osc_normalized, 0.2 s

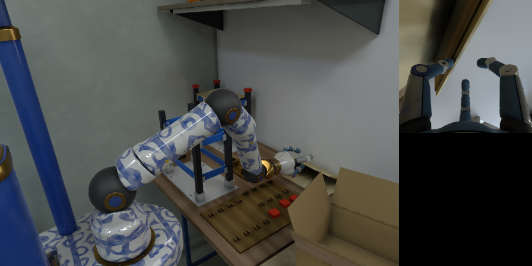R 765 3 106, 99 0 -13, 13 0 99, 51, tips 0 -34 147, 29 17 146, -29 17 146. Base. Camera -46 -609 649, 47 79 -40, 84 -53 -7

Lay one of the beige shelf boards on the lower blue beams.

[0.000, 0.000, 0.000, 0.000, 0.000, 0.000, 0.28, 0.000, 0.000, 0.000, 0.000, 0.000, 0.000, 0.000, 0.000, 0.000, 0.000, 0.000, 0.000]
